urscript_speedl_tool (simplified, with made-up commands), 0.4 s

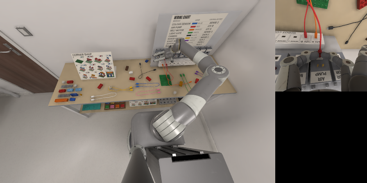R 299 735 815, -18 90 41, -98 -12 -16, 5, tips 0 -19 158, 30 124 158, 0 9 161, -30 126 156. Base. Head -4 62. Camera 924, 0 88 47, 100 0 0

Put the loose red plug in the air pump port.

speedl(in_tool([-0.007, 0.000, 0.003, -0.01, 0.00, -0.02]), a=5)
rq_move(255)
set_thumb([0.000, 0.000, 0.000])
set_index([0.000, 0.000, 0.000])
set_middle([0.000, 0.000, 0.000])
set_ring([0.000, 0.000, 0.000])
set_base([0.000, 0.000, 0.000])
set_head([0.00, 0.00])
